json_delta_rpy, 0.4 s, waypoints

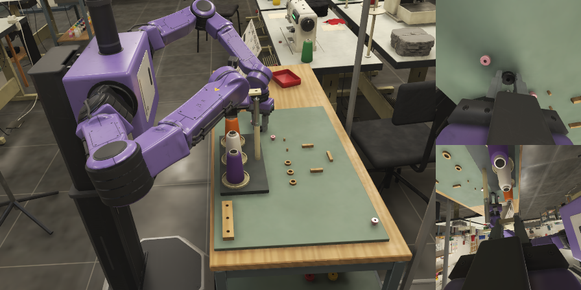R 369 -89 1085, 3 74 -67, -100 3 -1, 26. L 486 200 830, 0 0 -100, 85 -52 0, 28. Base. Camera 343 -995 1589, -2 82 -57, 100 -3 -8

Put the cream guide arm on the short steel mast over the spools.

{"right": {"position": {"x": 0.1, "y": -0.1, "z": -8.0}, "rotation": {"roll": 0.1, "pitch": 0.0, "yaw": 0.0}, "grip": 0.00}, "left": {"position": {"x": 0.3, "y": 0.1, "z": -1.1}, "grip": 0.00}, "base": {"forward": -0.1, "left": 0.0, "turn_left": 0.0}}
